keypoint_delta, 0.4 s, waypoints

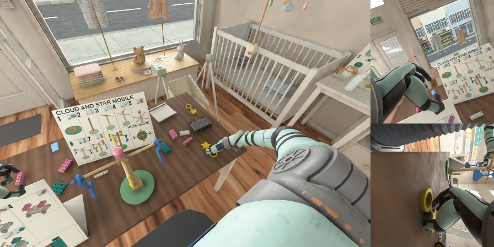R 153 746 470, -38 80 47, -83 -7 -55, 5, tips 14 26 90, 15 50 92, 5 36 62. L -457 435 172, 16 82 54, 56 38 -74, 23, tips 13 -15 91, 13 -63 91, 5 -37 62. Base. Head -34 46. Camera 747, 2 74 67, 100 -2 0

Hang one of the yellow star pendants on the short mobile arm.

R500501501496500495505501501t501505501i501492500m499500500 L500500500503502497498498504t500501500i501500500m500500500 B499499500 E501500
